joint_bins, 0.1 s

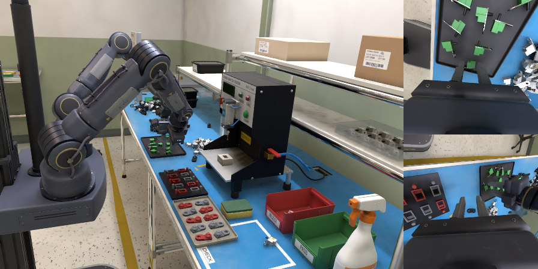R joints -16 49 12 96 10 30 15, 456 109 123, -1 57 -82, -1 82 57, 26. L joints 10 40 1 99 -31 42 -62, 480 275 45, 0 0 -100, 97 23 0, 30. Torso joints 499. Base. Camera 139 -1120 622, 32 88 -34, 94 -33 5

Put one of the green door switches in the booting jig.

128 128 128 128 128 128 128 60 129 131 127 127 127 125 128 69 128 128 128 128
